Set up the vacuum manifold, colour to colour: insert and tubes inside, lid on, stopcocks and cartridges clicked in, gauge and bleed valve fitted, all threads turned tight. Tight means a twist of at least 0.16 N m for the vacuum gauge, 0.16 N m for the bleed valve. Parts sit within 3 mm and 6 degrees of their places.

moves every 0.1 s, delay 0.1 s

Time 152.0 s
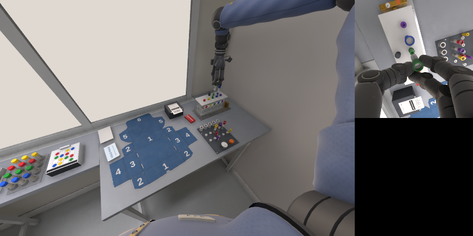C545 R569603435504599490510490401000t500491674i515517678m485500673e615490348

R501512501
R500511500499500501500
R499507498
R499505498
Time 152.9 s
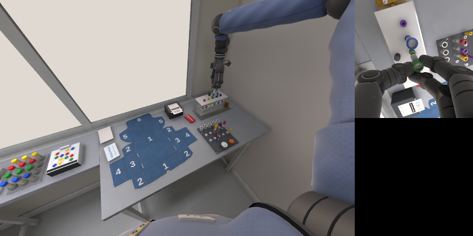C545 R570609436502599487510487401000t500491674i515518678m485500673e615494350

R499507497
R499508497
R499508497
R499508498
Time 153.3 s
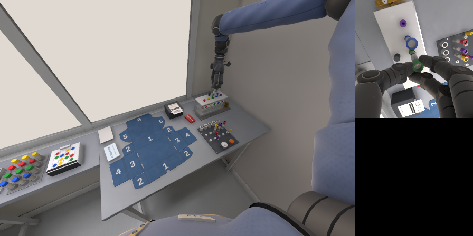C545 R570610436502599487510487401000t500491674i515517678m485500673e615495351

R499507498t500527484i500473488
R499505498
R499503498
hold
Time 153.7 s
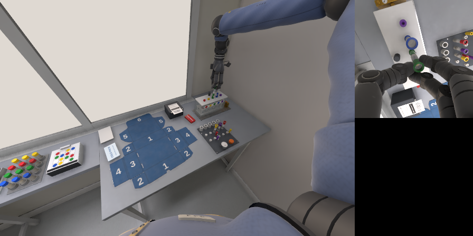C545 R570610436502599487510487401000t500492674i515518678m485500673e615495351

hold
R499505498
R500507498
R500508498
hold
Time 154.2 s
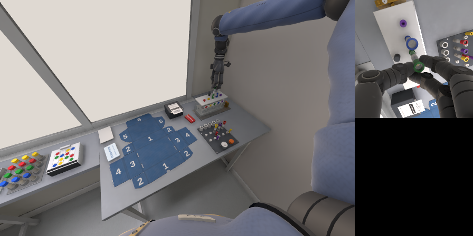C545 R570610436502599487510487401000t500492673i515518678m485500673e615495351

R499508498
hold
R499503498
R499501498
hold
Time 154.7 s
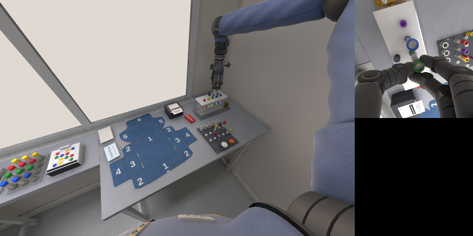C545 R570611436502599487510487401000t500492673i515518678m485500673e615495351

hold
R499500498t500519490i500478492m500490495
Rt500507497i500492498m500496498
R499500498t500499500i500501500m500501500
R499500496t500498500i500502500m500502500
R499500495t500497500i500503500m500503500
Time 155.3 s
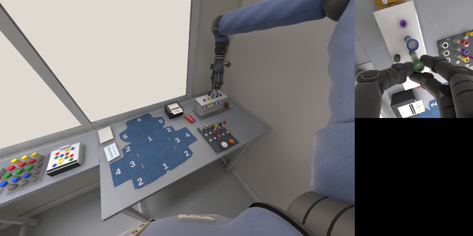C545 R570611436502599487510487401000t500490674i515520678m485501674e615495350

R499498495t500497500i500504500m500504500
R499493496t500490501i500508499m500516502
R499486497t500488502i500504500m500517504
R499477497t500490502i500499500m500514504
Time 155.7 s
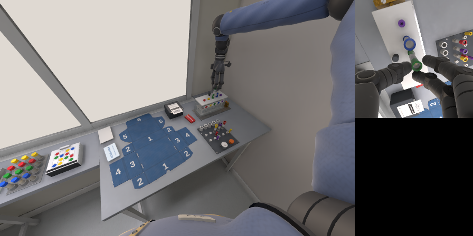C545 R570610434502599487510487401013t500483675i515526678m485511675e616495349

R500473496m500508502e494487497
R503475487500501500500t500498501i500497500m500504501
R507485477
R513500465500501500500
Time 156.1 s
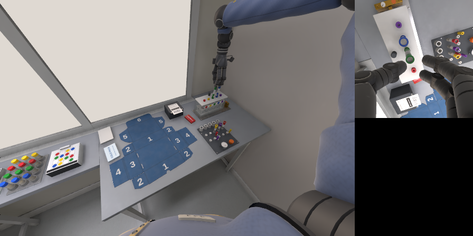C545 R571601431502599487509487401025t500475677i515524678m485522678e617489346

R517513458500502500500m500501500
R518522456
R516527457499502500500e536516482
R514530459499502500500e533517483
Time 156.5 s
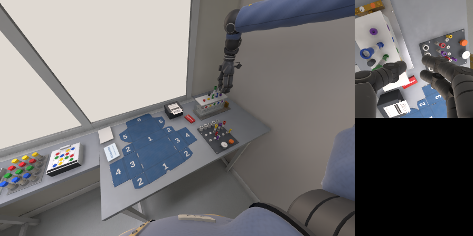C545 R578607415502599488507488401025t500475677i515523678m485523678e632492337

R514530460500502500500e533519483
R514531461e533522483
R515533460500502500500e531524484
R515534461e529524484
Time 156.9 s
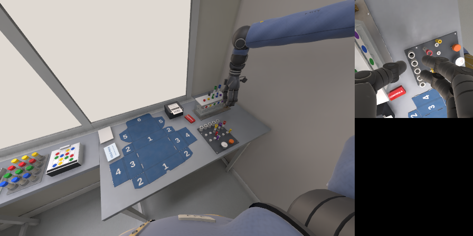C545 R584621398501599488505488401025t500475677i515523678m485523678e647499329

R514534463499502501500e527523484
R512535465
R511534467500501500500
R510530473500501500500e522533489
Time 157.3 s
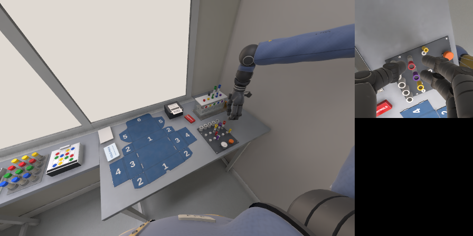C545 R589636383500599488503488401025t500475677i515523678m485523678e658508322

R507524480500501500500e519532491
R505518487500501500500
R502511493
R499504496
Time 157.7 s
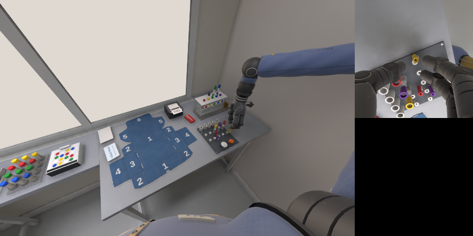C545 R592646376500599488501488401025t500475677i515523678m485523678e664519318

hold
hold
R500499499
hold
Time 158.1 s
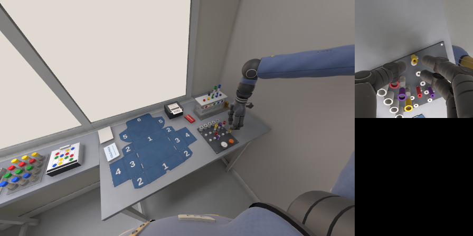C545 R592647375500599488501488401025t500475677i515523678m485523678e665519318

hold
Rt500501500i500499500
Rt500505498i500496499m500497499
Rt500504500i500497500m500497500
Rt500503499i500497499
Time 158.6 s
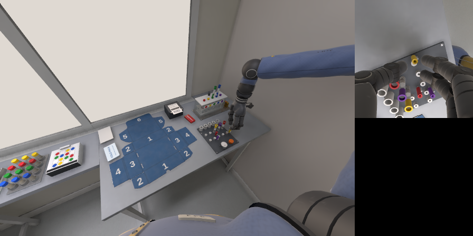C545 R592647375500599488501488401021t500478676i515521678m485522677e665520318

Rt500508497i500494498m500494498
Rt500501500i500499500m500499500
Rt500504499i500497499m500497499
Rt500497502i500501501m500501501
R499501498t500502500i500498500m500498500
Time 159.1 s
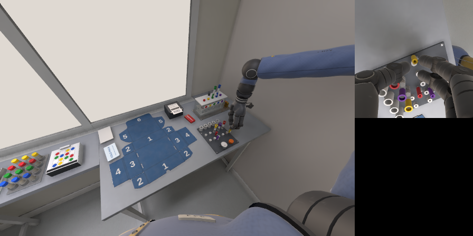C545 R592647375500599488501488401012t500483675i515517677m485518677e665520318

R499506498t500497501i500503501m500502501
R499512498t500498501i500501501m500501501
R499516499
R499516499e503517503
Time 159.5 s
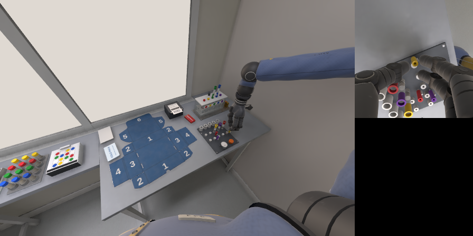C545 R592651375500599488501488401015t500481676i515519678m485519678e665521319

R499512499e505519501
R499507499e504514500
hold
hold
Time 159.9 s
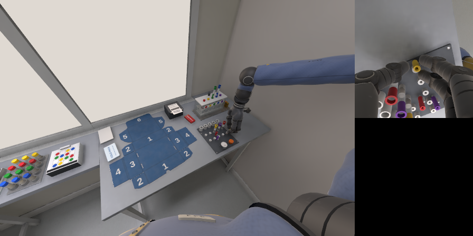C545 R592656375500599488501488401016t500480677i515519678m485519678e666527320

hold
Rt500505500i500495500m500495500
hold
Rt500505500i500495500m500494500
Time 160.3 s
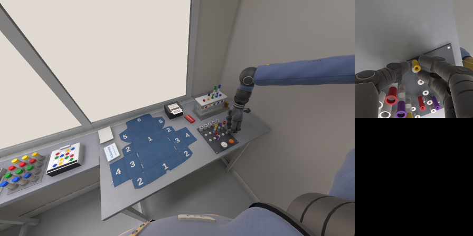C545 R592656375500599488501488401011t500483677i515516678m485517678e666527320

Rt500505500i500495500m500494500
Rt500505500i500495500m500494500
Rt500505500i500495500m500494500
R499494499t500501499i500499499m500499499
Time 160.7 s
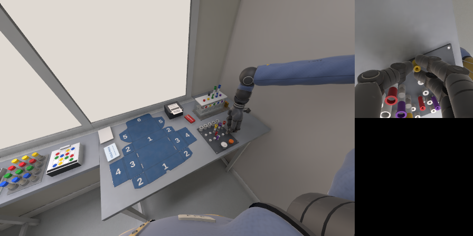C545 R592656375500599488501488401000t500488677i515511678m485511679e666527320

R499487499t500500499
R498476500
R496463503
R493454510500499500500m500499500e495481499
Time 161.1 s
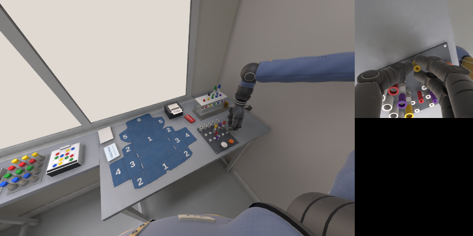C545 R592649375500599488501488401000t500488676i515511678m485510678e666526318

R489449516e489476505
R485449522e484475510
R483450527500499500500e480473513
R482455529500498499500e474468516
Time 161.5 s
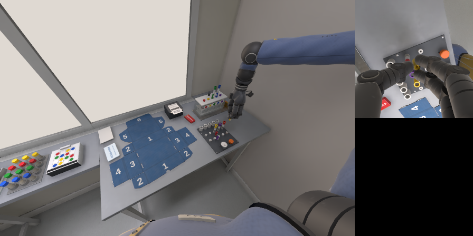C545 R588629384500599488502488401000t500488676i515511678m485510678e662516320

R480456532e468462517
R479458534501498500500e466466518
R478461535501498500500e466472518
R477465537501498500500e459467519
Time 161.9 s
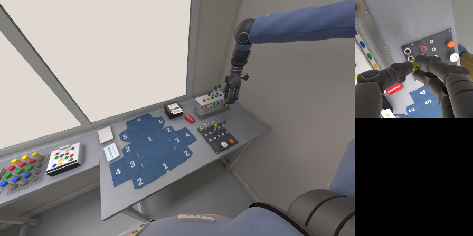C545 R580611398501599489505489401000t500488676i515511678m485510678e650501326

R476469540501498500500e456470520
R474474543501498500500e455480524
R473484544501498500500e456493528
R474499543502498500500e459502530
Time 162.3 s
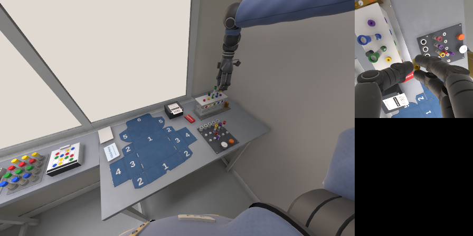C545 R571599416501599489508489401000t500488676i515511678m485510678e632489335

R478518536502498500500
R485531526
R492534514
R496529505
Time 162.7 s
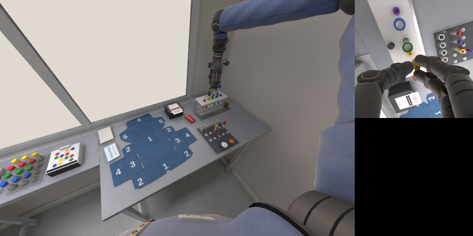C545 R563608431501599490510490401000t500488676i515511678m485510678e618492346

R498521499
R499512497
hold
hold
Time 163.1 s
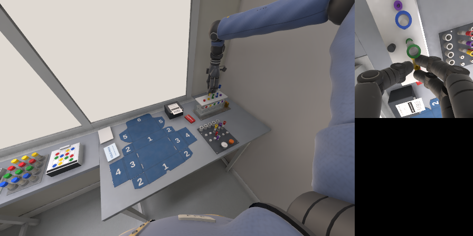C545 R562616431501600491510491401000t500488676i515511678m485510678e618497350

hold
hold
R500501499501500501500
R500504499501500502500
R501507499501500502500
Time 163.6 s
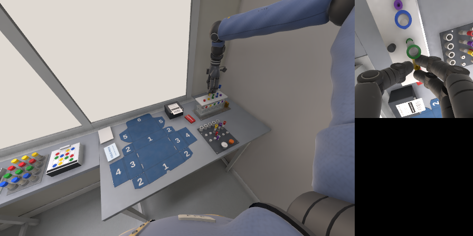C545 R563617431500600492510492401000t500488676i515511678m485510678e619498349

R500509499501500502500
R499509499
R499507498
R498504498
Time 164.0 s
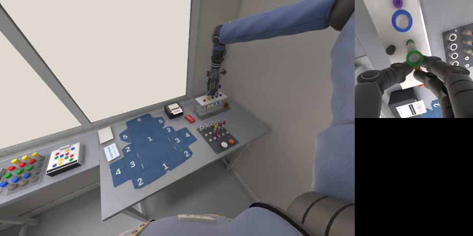C545 R563621432498600492510492401000t500488676i515511678m485510678e621501349

R498502499
R499500499
hold
hold
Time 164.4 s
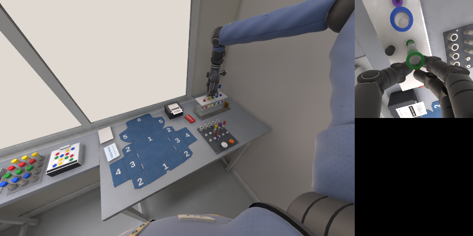C545 R563623431498600492510493401000t500488676i515511678m485510678e622502350

hold
R499498499500498500500e495499502
R499498499500497500500
R498498498500496500500
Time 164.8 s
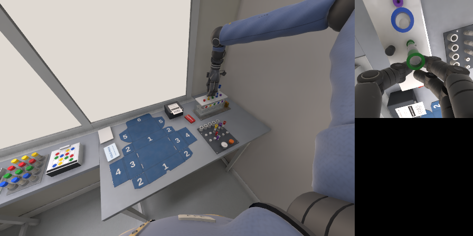C545 R563622432498600492512493401000t500488676i515511678m485510678e621501350

R499499498500496500500
R499499498500496500500
R499498498500496500500
R499498498500496499500
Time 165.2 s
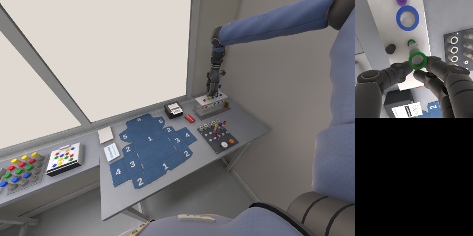C545 R563622431498600492517492402000t500488676i515511678m485510678e621500350

R499498499500496499500
R498499499500497500500
R499499498500496500500
R499499498500496500500
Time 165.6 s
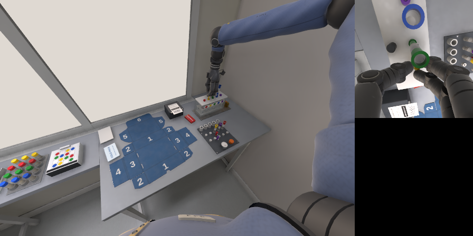C545 R563622431499600492523492403000t500488676i515511678m485510678e620500350

R499498499500496500500
R499498499500496500500
R499498498500496500500
R498499498500496500500
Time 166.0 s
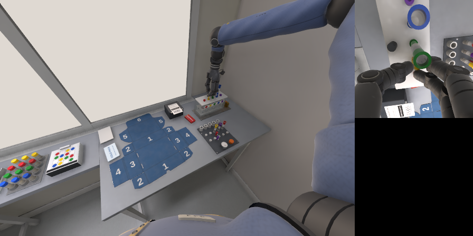C545 R563622431499600492529492405000t500488676i515511678m485510678e619499350

R498499499501496500500
R499498499501496499500
R499498498500496500500
R498498498500496500500
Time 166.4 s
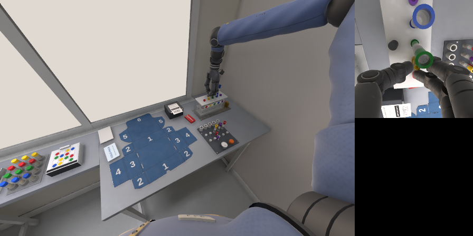C545 R563622431500600492534492406000t500488676i515511678m485510678e618499350

R499499499500496500500
R499498499500496500500
R499498498500496500500
R498498498500496500500
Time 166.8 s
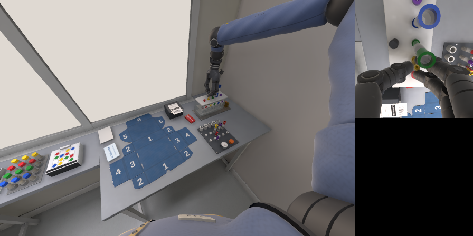C545 R562622431500600492540492409000t500488676i515511678m485510678e618498350

R498498499500496500500e499507504
R499498499500496500500e501511505
R500499499500497499500e502511504
R499499498500497499500
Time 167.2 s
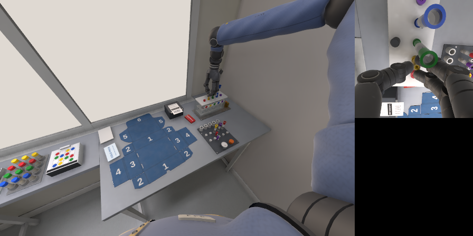C545 R562622431501600492545492411000t500488676i515511678m485510678e618499351

R498498499500497500500
hold
hold
hold
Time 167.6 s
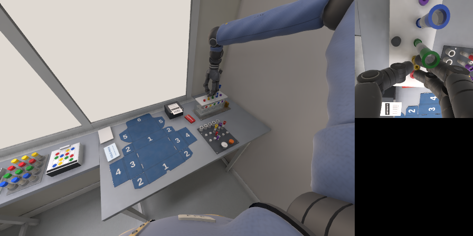C545 R562622431501600491548492413000t500488676i515511678m485510678e618500351

Rm500500499
Rt500497500i500503500m500504500
Rt500493500i500507500m500507500
R499498498t500492500i500507500m500508500
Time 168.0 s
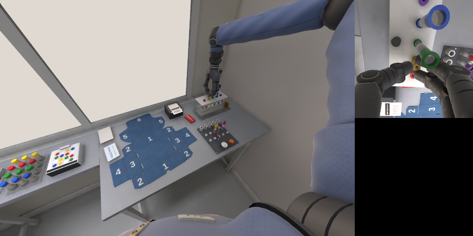C545 R562622431501600491548492413003t500487676i515512677m485512678e618500351

Ri500506500m500507500
Rm500503500
R499495498
R500487497501500500500
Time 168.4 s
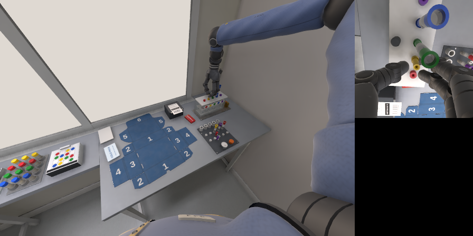C545 R562622431501600491548492413017t500480676i515519677m485519678e618500351

R502484492503501500500
R506486484506503500500
R507493482506504501500
R505500487504503501500
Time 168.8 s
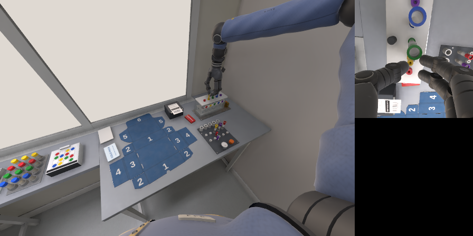C545 R564617427501600497545497411017t500480676i515519677m485519678e624498346

R501507494502501500500
R499511499
R498513500500500500500
R499514499t500499501
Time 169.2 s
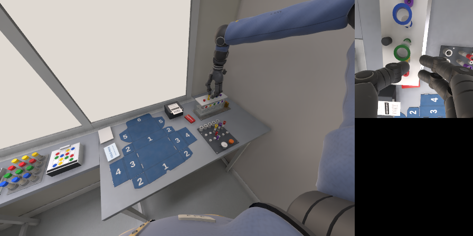C545 R565620426501600501544500410015t500481675i515519677m485519678e629500344

R500515497
R500515497t500496504i500499501
R501510496t500494504
R501500495t500493505e497499501
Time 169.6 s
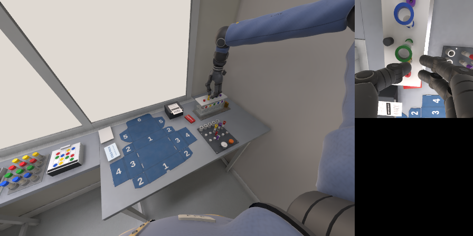C545 R564621428500600503543503410012t500484673i515519678m485519678e630501345

R501488495t500493505e496492498
R500474496t500494504e496487496
R499470497t500499501e496487496
R498480497t500502498
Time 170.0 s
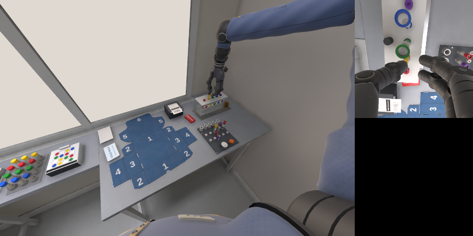C545 R565614425500600501544501410019t500477679i515518678m485519678e630498342

Rt500503498
hold
hold
hold
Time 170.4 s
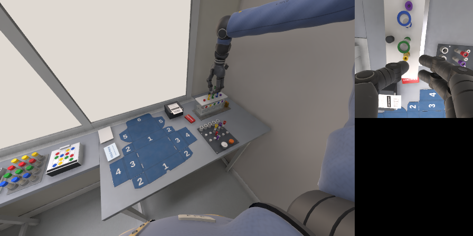C545 R565611426500600500544500410017t500479677i515518678m485519678e629495342

R499498492500499500500
R499499484500498500500
R500505473499495499500
R501511464498493499500
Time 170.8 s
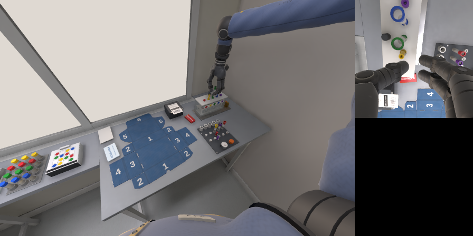C545 R565612421501600500546500411017t500480677i515518678m485519678e631495340

R501516458498492499500e516506492
R501519454498492499500e517506491
R501521452497491498500e516508492
R501523451497491498500e515511493
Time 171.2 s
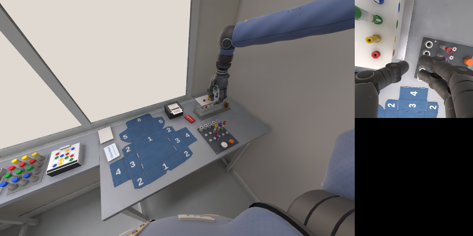C545 R565620404503600498556497417017t500480677i515518678m485519678e637497336

R501523452497491499500e514511494
R501523452497491499500
R501524453497491498500
R500525454498492498500
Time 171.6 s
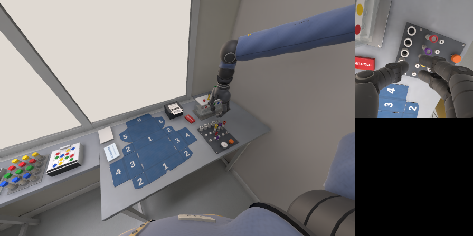C545 R566630384505600495566493426017t500480677i515518678m485519678e643500333

R500524456498492498500e507511499
R500524460498492499500e505510500
R500522466498494499500
R500519473498495499500
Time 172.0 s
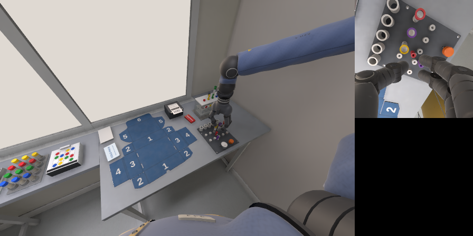C545 R566641366508599493574489434017t500480677i515518678m485519678e646504333

R500515483
R500510491e505516502
R499505496e506514501
R499500498500499500500e503508500
